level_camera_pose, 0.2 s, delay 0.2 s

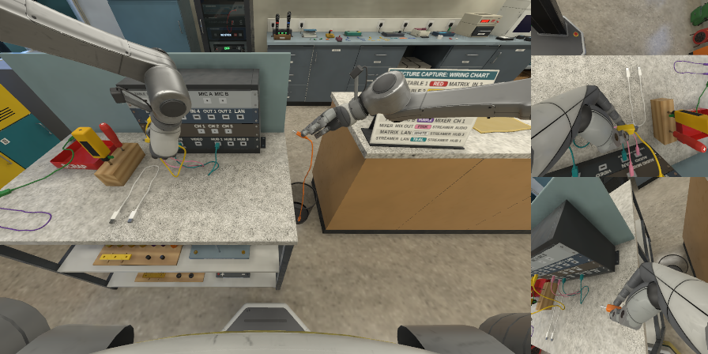R 123 328 482, -85 42 -31, 0 59 81, 2, tips 16 35 135, 18 58 135, 7 48 68, -11 47 60. L -341 333 442, -61 43 66, 2 -83 55, 0, tips 16 -37 134, 18 -59 135, 7 -48 67, -11 -47 60. Base. Head 0 48. Camera 1411, 0 75 67, 100 0 0
R531582370415542469500559581002t500500500i500500500m500500500r500500500 L415583361439543566502417555000t500500500i500500500m500500500r500500500 B500500500 E500500

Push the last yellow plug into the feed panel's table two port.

R531582370415543469500559581000t506516495i503484493r500501500 L409577369486530594520407532000t504470487i505530484 E500499
